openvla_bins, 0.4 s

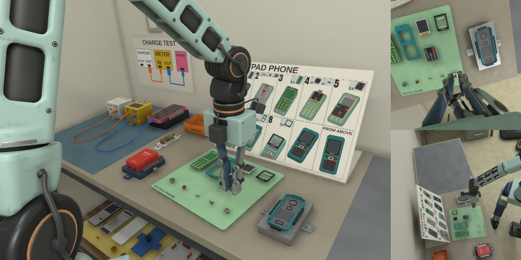R 84 124 670, 8 90 43, 74 23 -63, 14. Camera 493, -9 -90 -43

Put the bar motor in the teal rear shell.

184 147 92 127 120 125 20
